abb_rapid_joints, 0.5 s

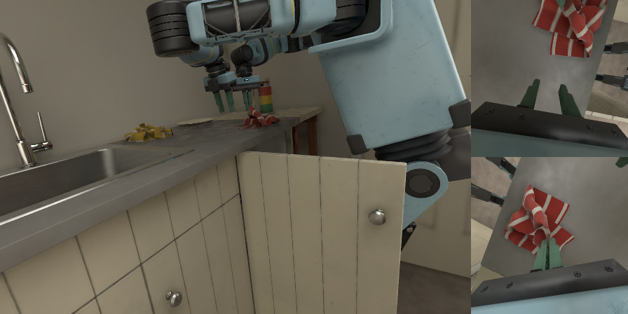R joints 118 25 -104 100 104 -75 -60, 449 -64 986, -10 11 -99, 76 65 0, 3. L joints 107 35 -88 107 93 -80 -23, 451 94 1000, -2 -21 -98, -100 9 0, 38. Torso joints 465. Base. Camera -70 836 1064, 54 -80 -26, -84 -53 -12
T_ROB_R: MoveAbsJ [118.0,25.3,-103.6,99.9,104.2,-74.6,-59.7], vmax, fine, tool0;
T_ROB_R: g_MoveTo 2.9;
T_ROB_L: MoveAbsJ [107.1,35.4,-87.7,107.5,93.5,-80.5,-23.1], vmax, fine, tool0;
T_ROB_L: g_MoveTo 38.4;
Set_torso [465.1];
Set_base [0.0,0.0,0.0];

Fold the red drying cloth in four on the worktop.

T_ROB_R: MoveAbsJ [118.9,31.0,-103.3,107.5,103.1,-70.9,-40.3], vmax, fine, tool0;
T_ROB_R: g_MoveTo 4.7;
T_ROB_L: MoveAbsJ [106.0,32.6,-88.3,107.9,91.6,-79.5,-19.9], vmax, fine, tool0;
Set_base [-0.2,0.0,0.0];
